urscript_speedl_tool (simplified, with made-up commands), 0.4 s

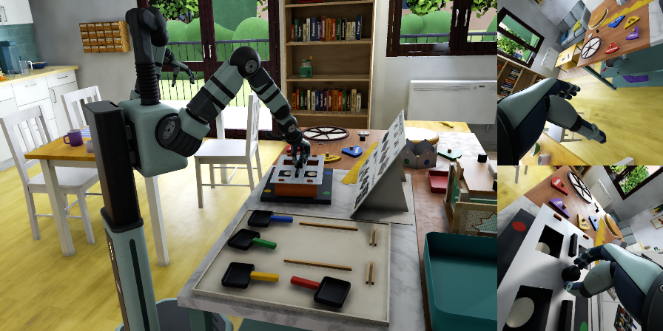R 162 565 1479, 0 100 0, 63 0 77, 35, tips 12 15 104, 20 63 106, 5 63 106, -8 34 55. L -317 317 1913, 0 100 0, -86 0 -52, 81, tips 13 10 103, 18 -89 104, 3 -89 105, -11 -90 102. Base. Camera 1518, -2 36 93, 100 5 0

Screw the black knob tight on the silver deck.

right: speedl(in_tool([0.006, -0.001, 0.000, 0.02, 0.00, -1.92]), a=5)
right: rq_move(142)
right: set_thumb([0.000, 0.000, 0.000])
right: set_index([0.000, 0.000, 0.000])
right: set_middle([0.000, 0.000, 0.000])
right: set_ring([0.000, 0.000, 0.000])
left: speedl(in_tool([0.001, 0.000, -0.001, 0.00, 0.00, 0.00]), a=5)
left: rq_move(0)
left: set_thumb([0.000, 0.000, 0.000])
left: set_index([0.000, 0.000, 0.000])
left: set_middle([0.000, 0.000, 0.000])
left: set_ring([0.000, 0.000, 0.000])
set_base([0.000, 0.000, 0.000])
